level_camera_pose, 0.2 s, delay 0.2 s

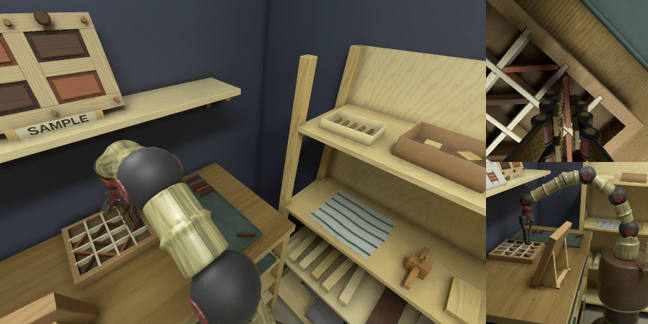R -429 712 576, 1 100 1, 100 -1 -7, 7. Base. Camera 771, 0 59 81, 100 0 0
R393678394501600501600499493007 B500500500

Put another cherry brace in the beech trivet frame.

R393680394501600500600499493000
